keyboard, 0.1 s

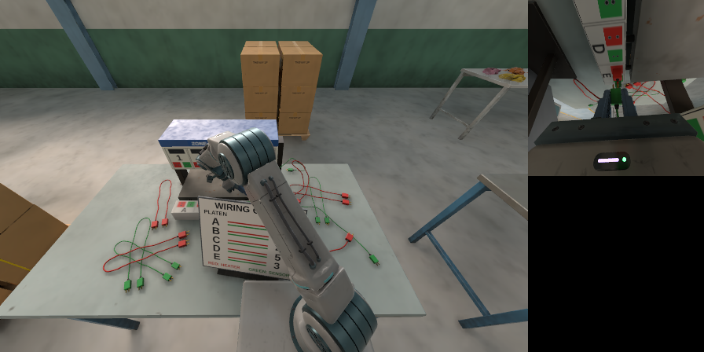R -75 599 514, 61 79 -2, 1 2 100, 19. Base. Camera 765, 0 70 71, 100 0 0

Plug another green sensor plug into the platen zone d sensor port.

> a1 f14 x18
